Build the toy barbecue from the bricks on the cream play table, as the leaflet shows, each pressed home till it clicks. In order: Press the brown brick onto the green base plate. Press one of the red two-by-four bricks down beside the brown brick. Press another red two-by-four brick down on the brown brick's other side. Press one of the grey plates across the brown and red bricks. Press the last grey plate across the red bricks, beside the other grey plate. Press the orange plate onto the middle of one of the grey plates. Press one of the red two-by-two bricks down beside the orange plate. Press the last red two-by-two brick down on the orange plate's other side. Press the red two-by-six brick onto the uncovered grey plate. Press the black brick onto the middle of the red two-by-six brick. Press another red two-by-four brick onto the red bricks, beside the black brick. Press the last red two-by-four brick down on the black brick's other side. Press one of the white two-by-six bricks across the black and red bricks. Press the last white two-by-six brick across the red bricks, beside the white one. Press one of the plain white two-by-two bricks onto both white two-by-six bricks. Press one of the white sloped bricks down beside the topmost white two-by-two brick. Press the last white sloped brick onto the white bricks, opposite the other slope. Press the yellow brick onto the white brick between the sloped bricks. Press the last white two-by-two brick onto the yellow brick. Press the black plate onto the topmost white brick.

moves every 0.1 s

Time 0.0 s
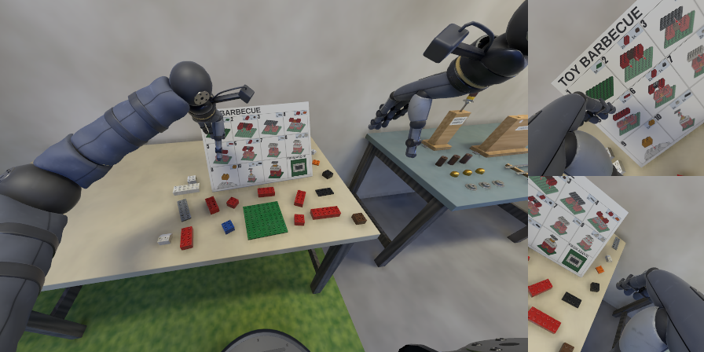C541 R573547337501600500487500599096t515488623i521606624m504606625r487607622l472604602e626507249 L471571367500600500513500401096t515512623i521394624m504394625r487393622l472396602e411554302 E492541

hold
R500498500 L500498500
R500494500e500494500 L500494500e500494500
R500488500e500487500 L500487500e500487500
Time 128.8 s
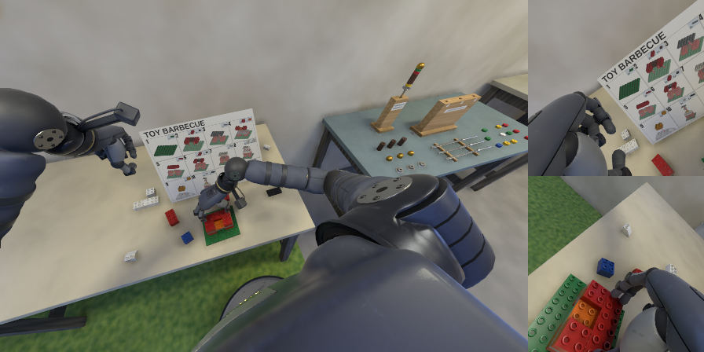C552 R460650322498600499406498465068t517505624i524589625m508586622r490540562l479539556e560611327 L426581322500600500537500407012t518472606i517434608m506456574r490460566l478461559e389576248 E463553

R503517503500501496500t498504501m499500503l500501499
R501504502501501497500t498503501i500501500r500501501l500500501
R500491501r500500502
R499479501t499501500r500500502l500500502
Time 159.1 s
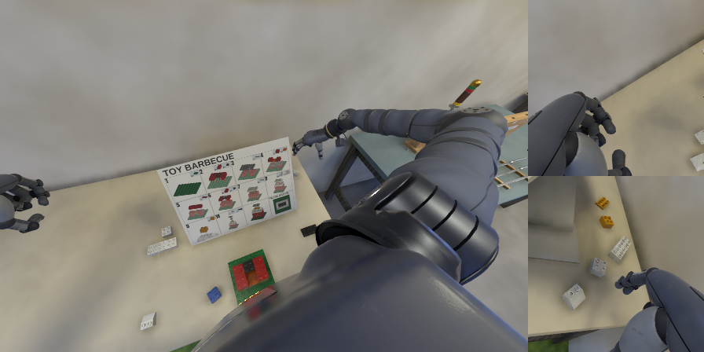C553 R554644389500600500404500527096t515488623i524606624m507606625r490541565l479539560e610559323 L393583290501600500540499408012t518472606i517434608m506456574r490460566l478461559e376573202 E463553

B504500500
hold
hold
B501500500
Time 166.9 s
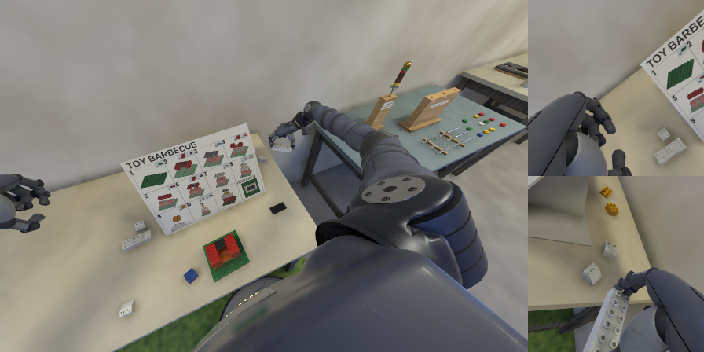C553 R527649409500600500402500519090t515493624i524598625m506598625r490542556l478541552e581585337 L393583291500600500540500408012t518472606i517434608m506456574r490460566l478461559e375573203 E463553

B476500484
R497501502
L497502502
hold
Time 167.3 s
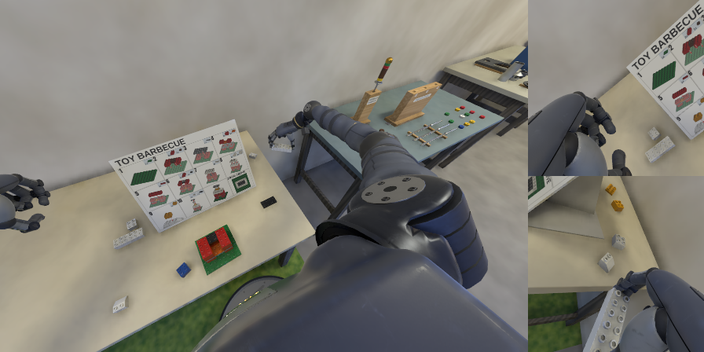C553 R527649409500600500402500519090t515493624i524598625m506598625r490542556l478541552e582585337 L393583291500600500540500408012t518472606i517434608m506456574r490460566l478461559e376573202 E463553

R499500500
hold
hold
hold
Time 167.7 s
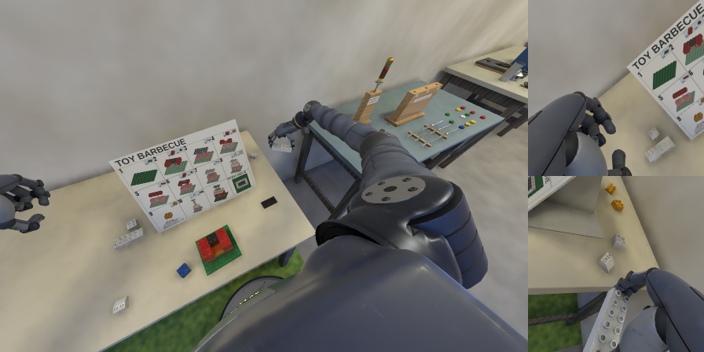C553 R527649409500600500402500519090t515493624i524598625m506598625r490542556l478541552e582585337 L393583291500600500540500408012t518472606i517434608m506456574r490460566l478461559e376573202 E463553

hold
R498495489500499500500
R496488476500498500500
R493485459500496500500
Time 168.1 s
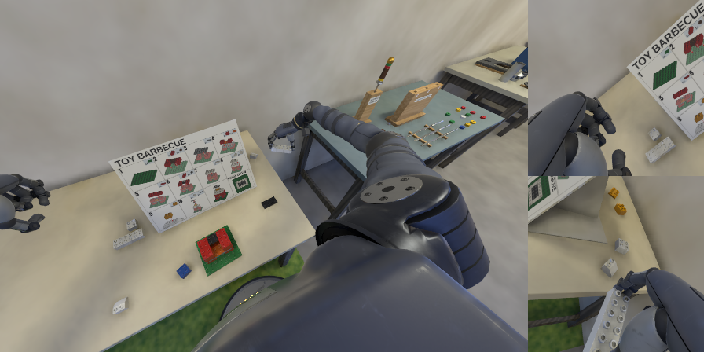C553 R526647403501600500402501518090t515493624i524598625m506598625r490542556l478541552e587583335 L393584290501600499540499408012t518472606i517434608m506456574r490460566l478461559e376573202 E463553

R488487446500493500500
R483490440500491500500
R481491439499490501500
R479492440499490501500
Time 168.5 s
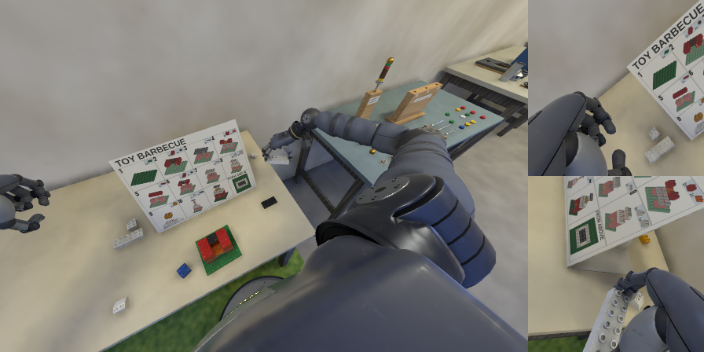C553 R519642379501600501400501505090t515493624i524598625m506598625r490542556l478541552e600575329 L393584291501600500540499408012t518472606i517434608m506456574r490460566l478461559e376573202 E463553

R478493440499489500500
R476494441499488500500
R474493443499488501500
R471494444499488501500e493506504
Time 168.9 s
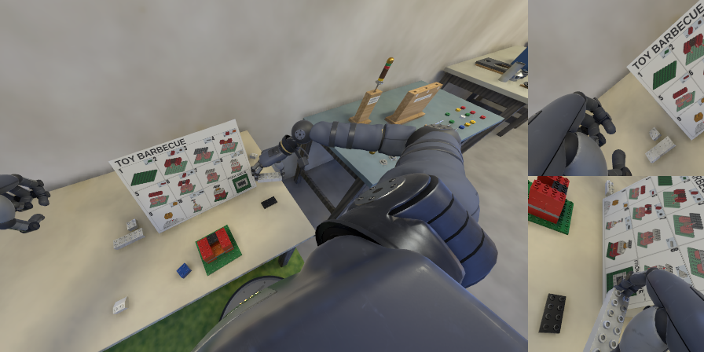C553 R508639353500600501401500488090t515493624i524598625m506598625r490542556l478541552e602573327 L393583291501600500540499408012t518472606i517434608m506456574r490460566l478461559e376573202 E463553

R469495444499488500500e488514506
R467495446499488500500t501535502m500483500r500501499l500500499
R466496447499488500500
R463496449500488500500
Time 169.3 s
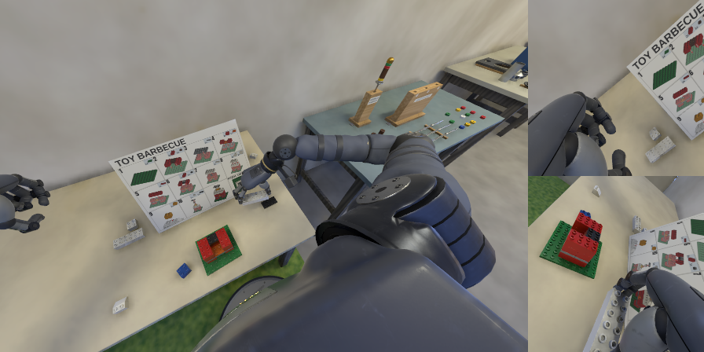C553 R494637329500600500405500470090t514493624i524597625m507598625r490543556l478542551e594582330 L393583290500600500540499408012t518472606i517434608m506456574r490460566l478461559e376573202 E463553

R460497451500489500500
R457498454500490500500
R456499456500491501500
R458501463500492501500
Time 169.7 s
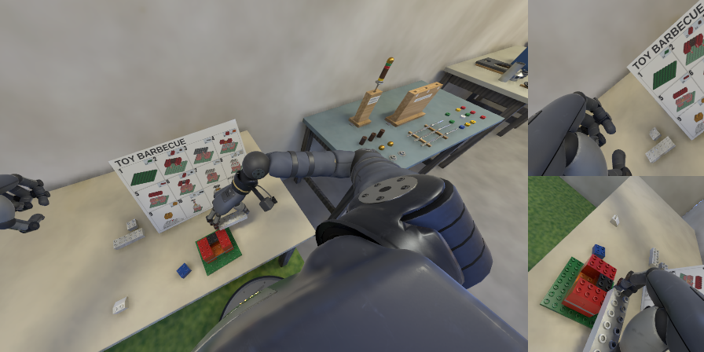C553 R475636308500600500410500456090t514492624i524597625m507598625r490543556l478541551e573598333 L393583290500600499540499408012t518472606i517434608m506456574r490460566l478461559e376573202 E463553

R462503470500494500500
R471505479500496500500
R480506487
R489506494499499501500
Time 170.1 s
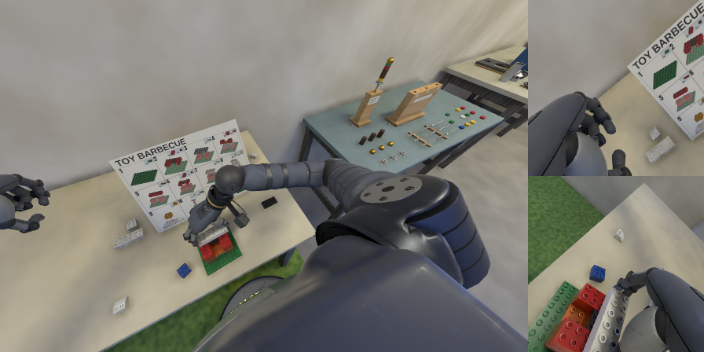C553 R462638299501600500413501450090t514492624i524597625m507598625r490543556l478541551e557606332 L393583291501600500540499408012t518472606i517434608m506456574r490460566l478461559e376573202 E463553

R496504498
hold
R500501500
hold
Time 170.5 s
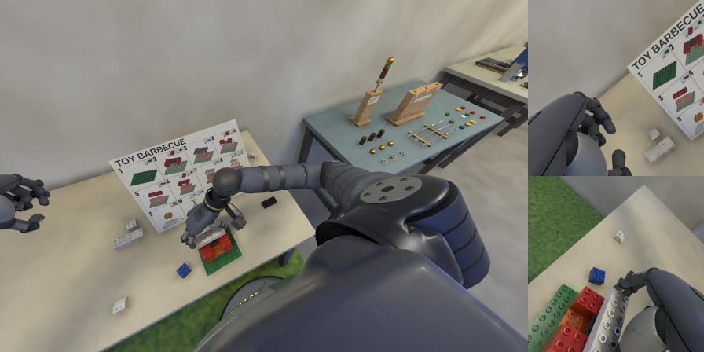C553 R461639298500600500414500449090t514492624i524597625m507598625r490543556l478541551e556606331 L393583291501600500540499408012t518472606i517434608m506456574r490460566l478461559e376573202 E463553

Rt503536501i498481501
hold
R501502500501500500500
R502505499502500500500
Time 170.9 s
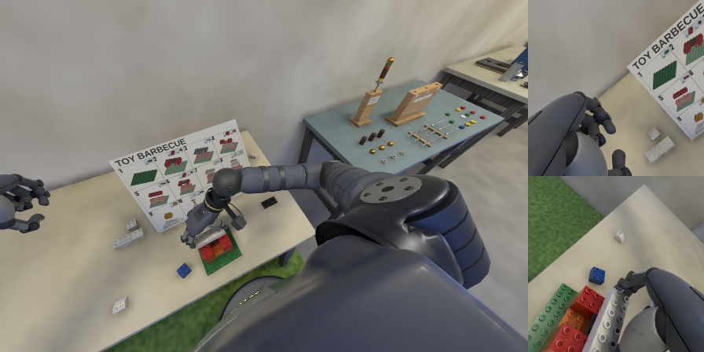C553 R461640298500600500414500449090t516493624i523598625m506598625r490543556l478541551e556606331 L393583290501600500540499408012t518472606i517434608m506456574r490460566l478461559e376573202 E463553

R502506499
R501506500t500535502i499480502
R500505500
R500505500
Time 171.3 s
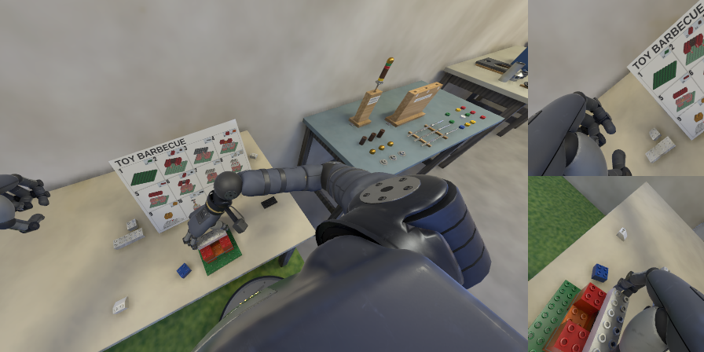C553 R461643298500600501414501449090t515493624i523597625m506598625r490543556l478541551e557607330 L393583290501600500540499408012t518472606i517434608m506456574r490460566l478461559e376573202 E463553

R501506500
R501508501
R502511501
R502513501
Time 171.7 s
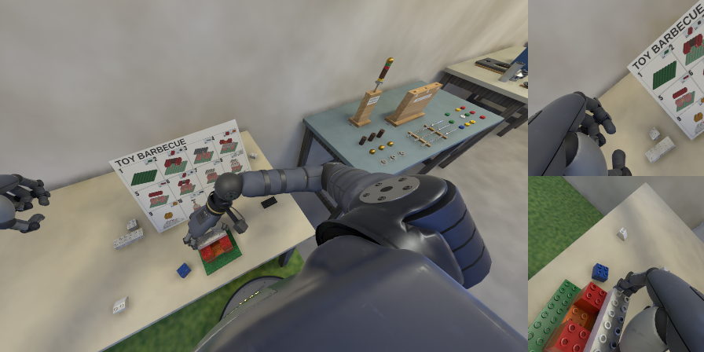C553 R461643298499600501414500449090t515492624i523597625m506597625r490543556l478541551e557607330 L393583291500600500540500408012t518472606i517434608m506456574r490460566l478461559e376573202 E463553

R502515501t502538501i499482501
R502516501500500498500
R503514500
R504513499
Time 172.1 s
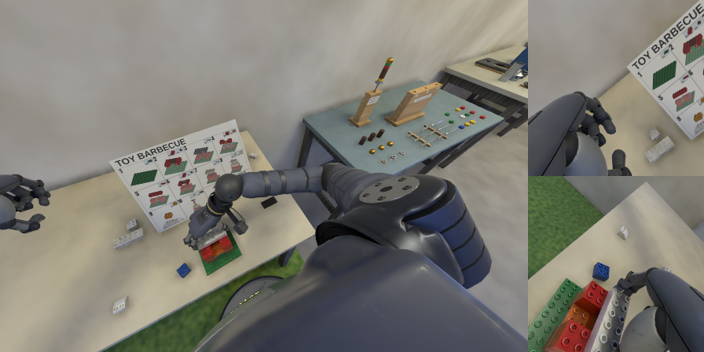C553 R461644298499600502414500449090t514492624i523597625m506597625r490543556l478541551e557608330 L393583291500600500540500408012t518472606i517434608m506456574r490460566l478461559e376573202 E463553

R502513502
R500513505
R500513505
hold
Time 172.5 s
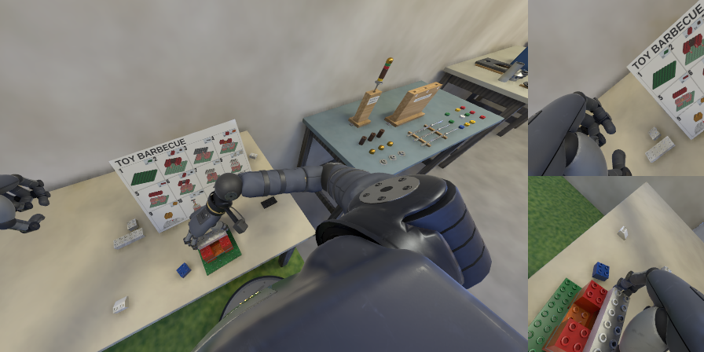C553 R461644299499600502414500449090t516492624i524597625m507598625r490543556l478541551e556608331 L393583291500600500540500408012t518472606i517434608m506456574r490460566l478461559e376573203 E463553

hold
hold
Lt500503505i500496506m500500505
Lt500513514i499485514m499495522
Lt500525518i501470516m498473543
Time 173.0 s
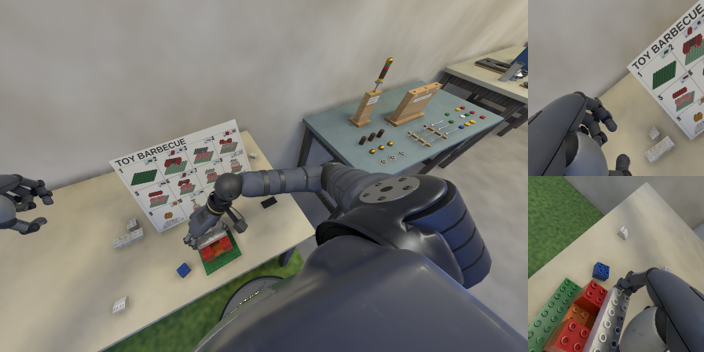C553 R461644299499600501414500449090t516492624i524597625m507598625r490543556l478541551e556608331 L393583291500600500540500408026t518480616i516423620m506455589r490460566l478461559e376573203 E463553

Lt499533512i503468509m499448544
Lt500526503i506479501m500446526
Lt498514499i506492499m502467507
Lt498506499i504498500m502484500
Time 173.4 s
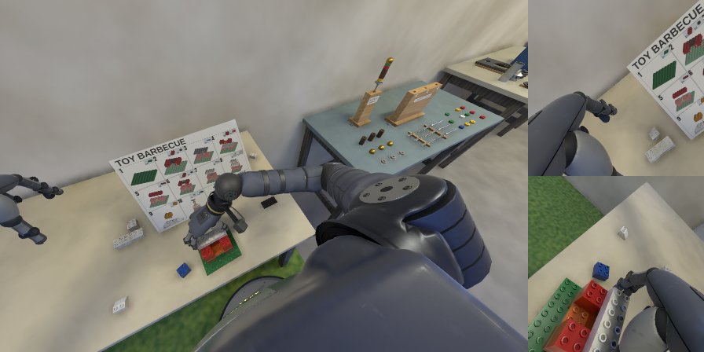C553 R461644299499600501414500449090t516492624i524597625m507598625r490543556l478541551e556608331 L393583291500600500540500408096t516511624i523397625m505399626r490460566l478461559e376573203 E463553

hold
hold
R501506502t500528503i499486502m499488500 L496513504500505500500t500501500
R501501501499501498500t500509502i500495501m500496500 L494528507500511500500
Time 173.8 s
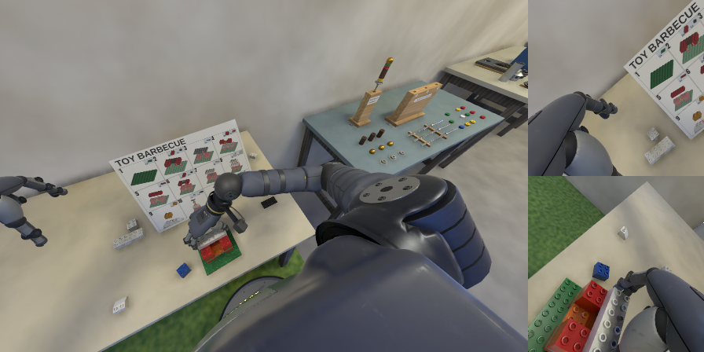C553 R461644299500600501414500449091t516493624i524598625m507598625r490543556l478541551e556607330 L392587291500600500535500406096t515512623i524396625m507394626r490460566l478461559e376574201 E463553

R500501501t500499500i500501500m501500500 L492544509500521500500
R500501501t500498500i500501500m500501500 L490554510500530500500
R501500501500500500500t500497499i500503500m500503500 L491556509500535500500
R500498501t500497499i500504500m500504500 L491554509501536500500
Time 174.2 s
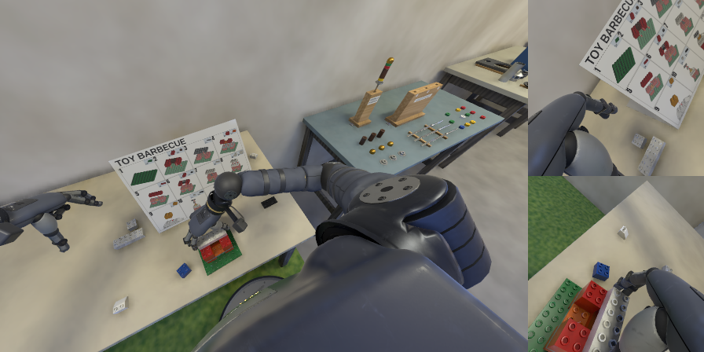C553 R461644299500600501414501450096t516489623i524601625m507601625r490543556l478541551e557607330 L389609295500600499489499401096t515512623i524396625m507394626r490460566l478461559e379581196 E463553

R500487500t500497499i499506499m499507500r500498504l501499504 L491551509501536500500
R501473501500501500500i499504499m499505500r500499503l500499503 L492550509501536500500
R507459508500507500500t499500500r500498506l501498506 L492551509501536500500
R515453516500514500500r500499504l500500503 L491552509500536500500
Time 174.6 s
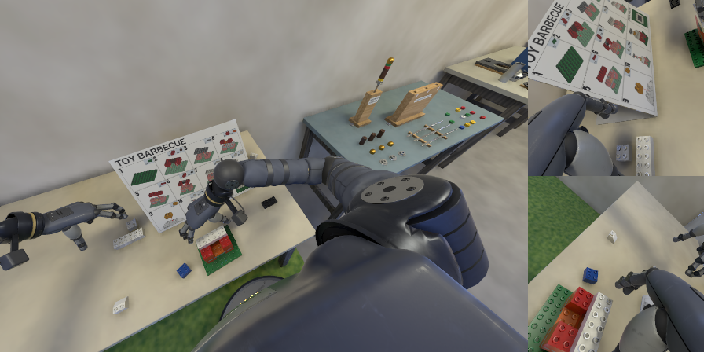C553 R463630301500600501410500456096t515487623i524606624m506607625r490541561l478540556e557604333 L385632299501600499439500420096t515512623i524396625m507394626r490460566l478461559e382589203 E463553

R525466526500524500500l500500503 L492550509501532500500
R533485534499532500500r500500502l500500502 L493546509501527501500
R535498535499535500500r500500502 L495536506500519501500
R533505533500536500500r500500502 L496524504500512501500
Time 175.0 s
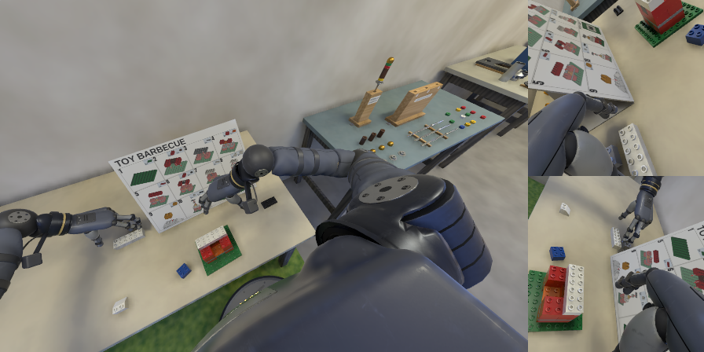C553 R477624315500600500400500503096t515487623i524606624m506607625r490540564l478540558e574597333 L382650302501600500415500447096t515512623i524396625m507394626r490460566l478461559e387594219 E463553

R531511532500536499500r500500502l501500501 L496515502500506501500
R531514533500535499500r500500502 L498508501500503501500
R531517533501532500500 L499503501
R529518530501527500500
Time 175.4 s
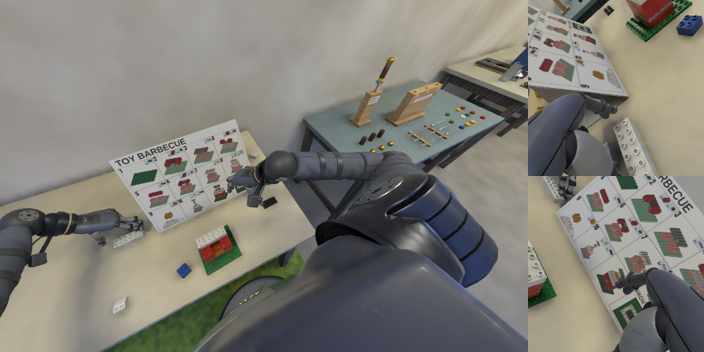C553 R491630329500600500414500551096t515487623i524606624m506607625r490540566l479540559e590593327 L381653303500600500413500451096t515512623i524396625m507394626r490460566l478461559e388594223 E463553

R522517523500519499500
R515514516500512499500
R508509509501506500500
R504506504501503500500
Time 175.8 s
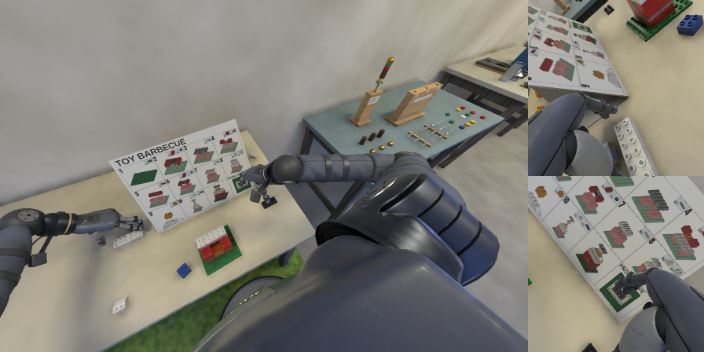C553 R497635335500600500423500564096t515487623i524606624m506607625r490540566l479540559e597590323 L381653303500600500413500451096t515512623i524396625m507394626r490460566l478461559e388594223 E463553

Rl500499501
hold
hold
hold
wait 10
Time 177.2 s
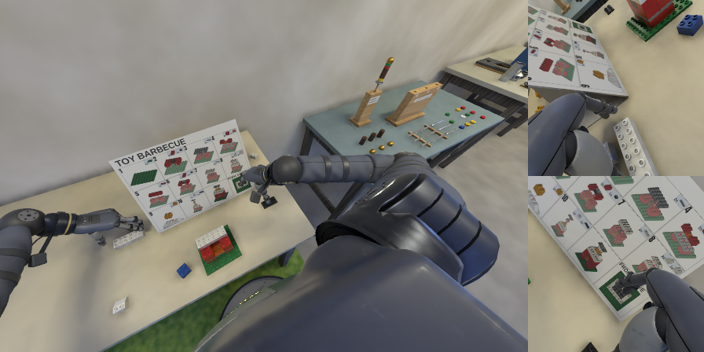C553 R497635335500600501424500565096t515487623i524606624m506607625r490540566l478539560e596590323 L381653303500600500413500450096t515512623i524396625m507394626r490460566l478461559e388594223 E463553

L501505500
L502511500501500500500
L502513499
L501512499
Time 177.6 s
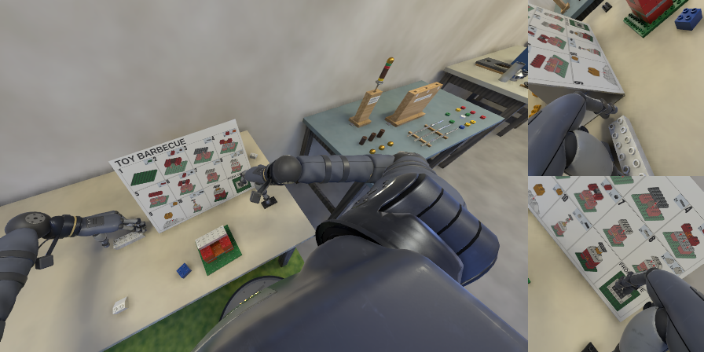C553 R497635335500600501424500565096t515487623i524606624m506607625r490540566l478539560e597590323 L382658303500600500413500450096t515512623i524396625m507394626r490460566l478461559e389596223 E463553

L500511500
L500509501
L500505500
hold
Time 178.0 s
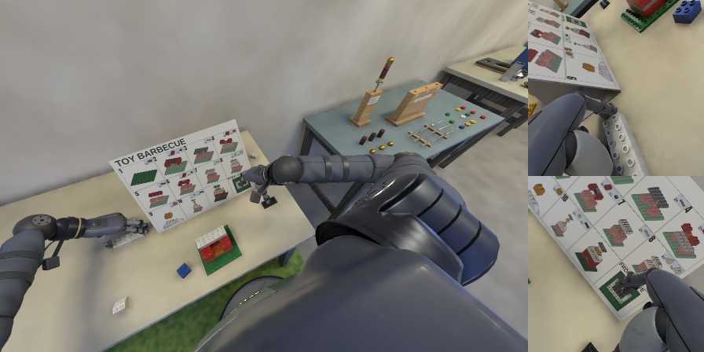C553 R497635335500600501424500565096t515487623i524606624m506607625r490540566l478539560e596590323 L382661303500600500413500450096t515512623i524396625m507394626r490460566l478461559e390597224 E463553

hold
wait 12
L500501500t500495502i500503501m500503500
L500502500t500493502i500505501m500505500
Li500504500
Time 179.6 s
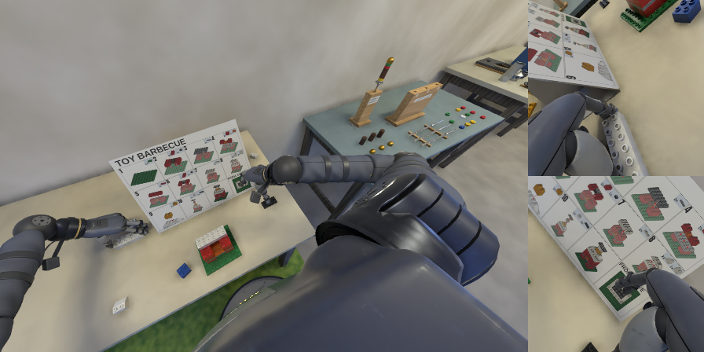C553 R497635335500600501424500565096t515487623i524606624m506607625r490540566l478539560e596590323 L382661303500600501413500450096t515509624i524398626m507397626r490460566l478461559e390597225 E463553

Lt500501500i500498499m500504500
L500501500m500504500
Lm500504500
Lt499500500m500504500
Lt500498501m499500500
Lt500485503i500503501m500505500r500500498l501500499
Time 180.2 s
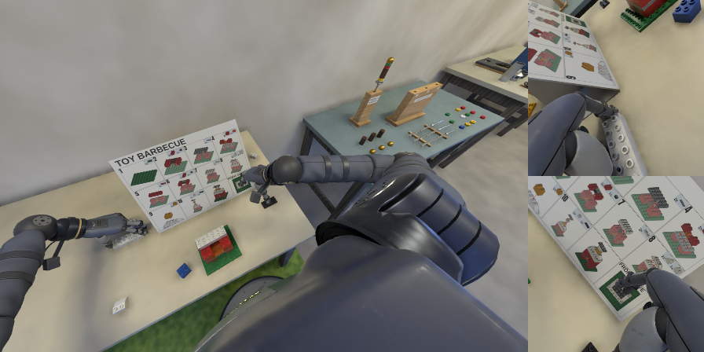C553 R497635335500600501424500565096t515487623i524606624m506607625r490540566l478539560e596590323 L382661303500600501413500450096t515512623i523400626m506402626r490460566l478461559e390597225 E463553

Lt501472505i500509502m500511500r500500497l501500497
Lt501466504i499514503m500516500
Lm500517499r500500497l501500497
Lt500466503i499516502m500519499r500500497
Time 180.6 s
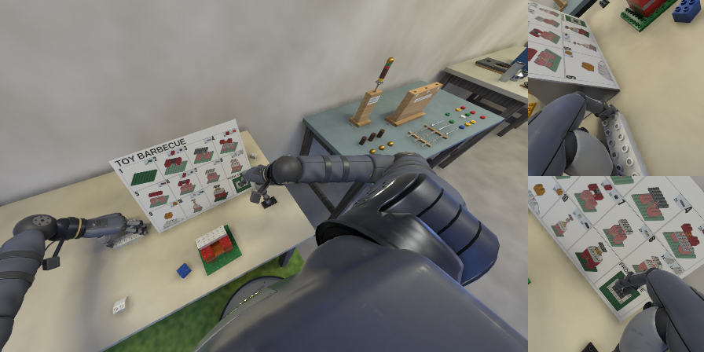C553 R497635335500600501424500565096t515487623i524606624m506607625r490540566l478539560e596590323 L381661303500600500413500450092t515508624i523400626m506402626r490460563l479461556e390597225 E463553

L500501500500500499500l500500498
Lr500500497l500500498
Ll500500498
Lr500499497l500499498
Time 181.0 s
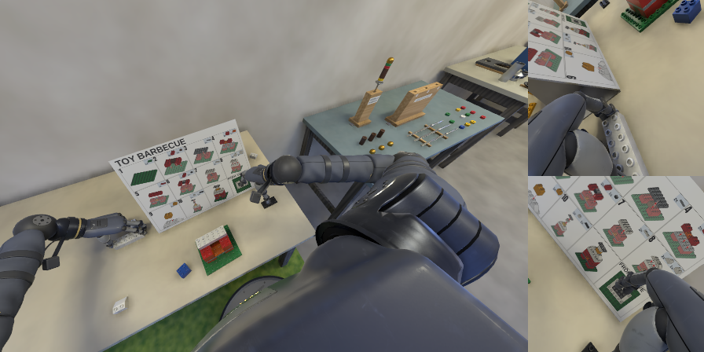C553 R497635335500600501424500565096t515487623i524606624m506607625r490540566l478539560e596590323 L381661303500600500413500450091t515508624i523402626m507402625r491460559l479461553e390597225 E463553

hold
hold
Lr499499499l500499499
hold
hold
Lr500499499l500499499
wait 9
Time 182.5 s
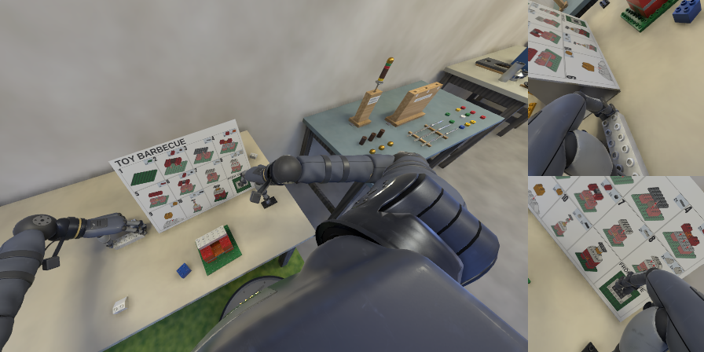C553 R497635335500600501424500565096t515487623i524606624m506607625r490540566l478539560e596590323 L381661303500600500413500450091t515508624i523402626m507402625r490458556l478458551e390597225 E463553

L500489500
L502476500
L512462498e489489484
L525455496
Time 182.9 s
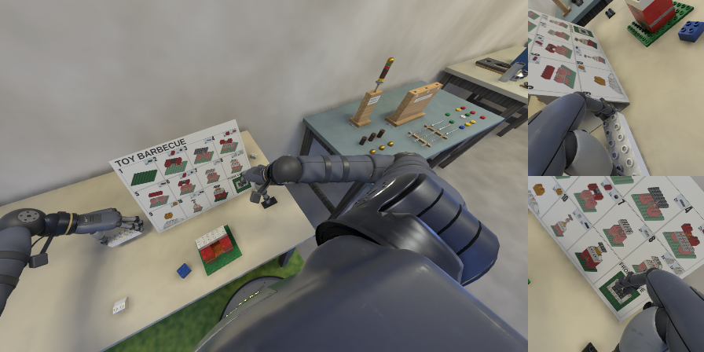C553 R497636335500600500424500565096t515487623i524606624m506607625r490540566l478539560e597590323 L385649302500600501413500450091t515508624i523402626m507402625r490458556l478458551e388595221 E463553

L539459494
L550469493
L556477492500499499500t501467503m499519499r500499500
L558482492
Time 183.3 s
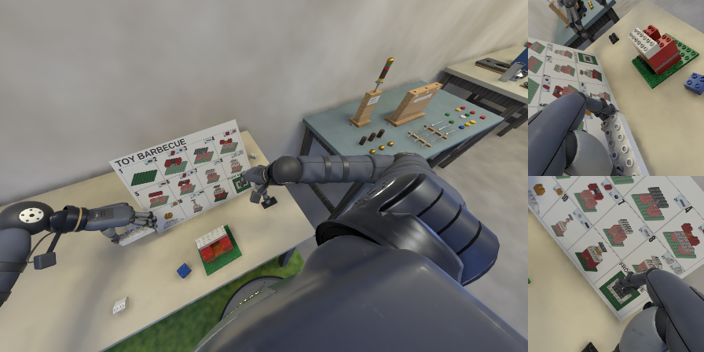C553 R497636335500600500424500565096t515487623i524606624m506607625r490540566l478539560e597590323 L407636299500600501414500450091t515508624i523402626m506402625r490457556l478458551e386594212 E463553

L559487491
L560490491
L561493491
L561495492500499500500
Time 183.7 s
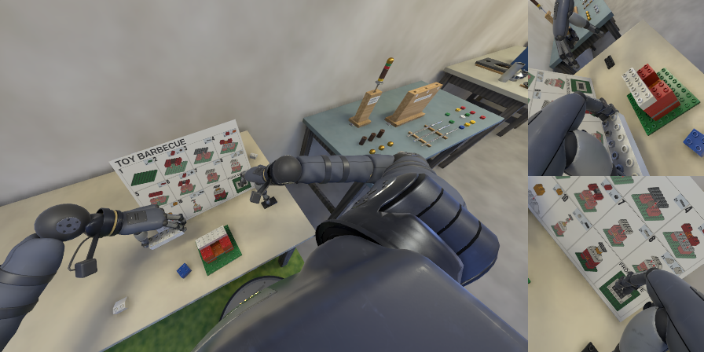C553 R497636335500600500424500565096t515487623i524606624m506607625r490540566l478539560e596590323 L434632295500600501414500449091t515508624i523402626m506402625r490457556l478458551e388597211 E463553

L560498492
L559500492
L553503492
L544505493
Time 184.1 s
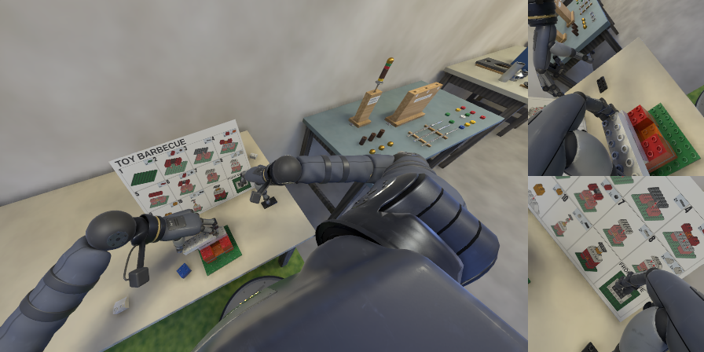C553 R497636335500600501424500565096t515487623i524606624m506607625r490540566l478539560e596590323 L458633292500600501414500449091t515508624i523402626m506402625r490457556l478458551e393604217 E463553

L532507495
L521508497
L511507498
R500500500 L504505499
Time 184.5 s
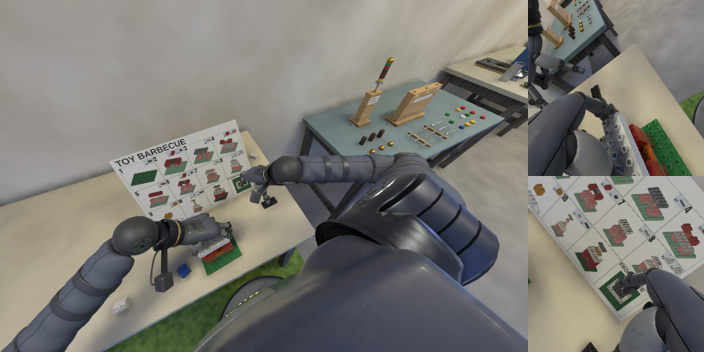C553 R497636335500600501424500565096t515487623i524606624m506607625r490540566l478539560e596590323 L466636290500600501414500449091t515508624i523402626m506402625r490457556l478458551e398608220 E463553

hold
hold
hold
L500500500
hold
hold
hold
hold
hold
Lt500468503i500514502
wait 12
L499504500500500501500
